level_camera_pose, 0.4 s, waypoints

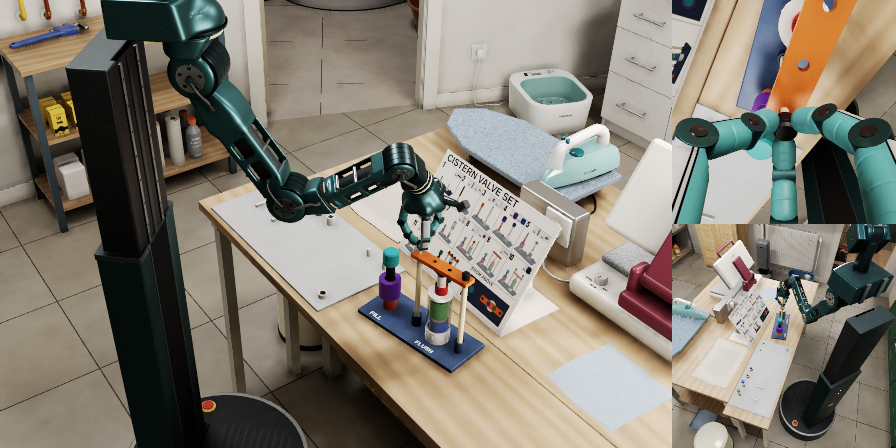R 177 1168 1574, 0 100 0, -83 0 -56, 12, tips 0 -13 152, 13 8 152, -13 7 152. Base. Camera 1431, -1 58 81, 100 1 0
R544792643500600500417500444012t500500500i500500500m500500500 B500500500

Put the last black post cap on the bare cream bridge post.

R544796644500600499417499444000t500511495i484491491m516492490
